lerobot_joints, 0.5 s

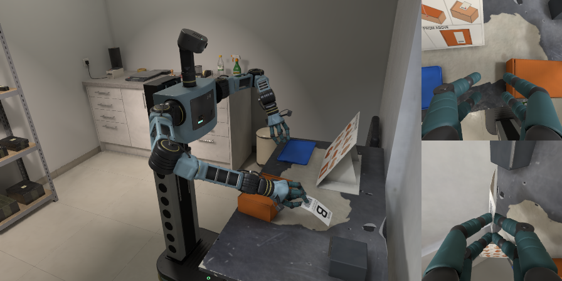R joints 82 55 -111 96 -33 -8 -47, 627 -159 187, 74 54 -40, -46 -2 -89, 0, tips 19 -4 130, 19 5 131, -19 5 130, -19 -4 130. L joints 94 77 -99 139 -113 67 -26, 421 214 227, 42 -14 -90, -6 -99 12, 34, tips 18 25 131, 19 -25 131, -19 -26 131, -19 25 131. Torso joints 723. Base. Camera 852 -1106 856, -49 77 -41, 86 51 -7
{"right_j1.pos": 82.1, "right_j2.pos": 54.7, "right_j3.pos": -111.0, "right_j4.pos": 95.6, "right_j5.pos": -33.1, "right_j6.pos": -7.6, "right_j7.pos": -47.2, "right_grip.pos": 0, "right_thumb_x.pos": 19.1, "right_thumb_y.pos": -4.2, "right_thumb_z.pos": 129.9, "right_index_x.pos": 18.6, "right_index_y.pos": 5.1, "right_index_z.pos": 131.1, "right_middle_x.pos": -18.6, "right_middle_y.pos": 5.1, "right_middle_z.pos": 130.0, "right_ring_x.pos": -18.6, "right_ring_y.pos": -3.9, "right_ring_z.pos": 130.4, "left_j1.pos": 93.7, "left_j2.pos": 77.3, "left_j3.pos": -99.5, "left_j4.pos": 138.9, "left_j5.pos": -113.2, "left_j6.pos": 67.1, "left_j7.pos": -25.8, "left_grip.pos": 31, "left_thumb_x.pos": 18.4, "left_thumb_y.pos": 25.5, "left_thumb_z.pos": 131.4, "left_index_x.pos": 18.6, "left_index_y.pos": -25.1, "left_index_z.pos": 131.5, "left_middle_x.pos": -18.6, "left_middle_y.pos": -25.7, "left_middle_z.pos": 130.7, "left_ring_x.pos": -18.6, "left_ring_y.pos": 25.3, "left_ring_z.pos": 131.5, "t1.pos": 722.6, "forward.pos": 0.0, "left.pos": 0.0, "turn_left.pos": 0.0}

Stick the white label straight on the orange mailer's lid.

{"right_j1.pos": 87.9, "right_j2.pos": 52.3, "right_j3.pos": -124.5, "right_j4.pos": 123.6, "right_j5.pos": -19.4, "right_j6.pos": -40.2, "right_j7.pos": -58.4, "right_grip.pos": 0, "right_thumb_x.pos": 18.8, "right_thumb_y.pos": 25.1, "right_thumb_z.pos": 108.5, "right_index_x.pos": 18.6, "right_index_y.pos": -37.2, "right_index_z.pos": 90.9, "right_middle_x.pos": -18.6, "right_middle_y.pos": -33.9, "right_middle_z.pos": 93.7, "right_ring_x.pos": -18.6, "right_ring_y.pos": 36.3, "right_ring_z.pos": 92.0, "left_j1.pos": 93.6, "left_j2.pos": 77.3, "left_j3.pos": -99.6, "left_j4.pos": 138.8, "left_j5.pos": -113.3, "left_j6.pos": 67.0, "left_j7.pos": -25.8, "left_grip.pos": 31, "left_thumb_x.pos": 18.4, "left_thumb_y.pos": 25.5, "left_thumb_z.pos": 131.4, "left_index_x.pos": 18.6, "left_index_y.pos": -25.2, "left_index_z.pos": 131.4, "left_middle_x.pos": -18.6, "left_middle_y.pos": -26.0, "left_middle_z.pos": 130.7, "left_ring_x.pos": -18.6, "left_ring_y.pos": 25.2, "left_ring_z.pos": 131.6, "t1.pos": 723.3, "forward.pos": 0.0, "left.pos": -0.1, "turn_left.pos": 0.0}
